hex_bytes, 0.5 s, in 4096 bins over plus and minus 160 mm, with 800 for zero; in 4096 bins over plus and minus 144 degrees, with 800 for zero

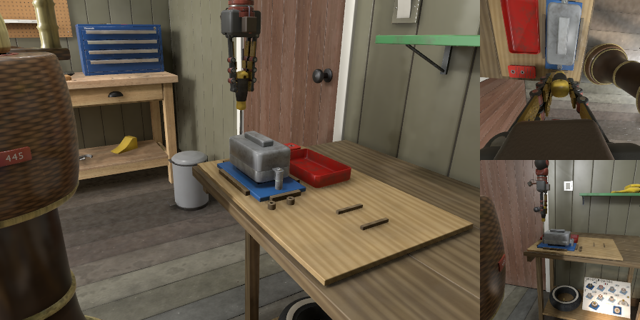R 2 127 936, -1 100 0, -83 -1 -55, 31. Base. Camera 377, 0 34 94, 100 0 0

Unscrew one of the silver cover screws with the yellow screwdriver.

8007E57FF7FF7FC486D66800800800
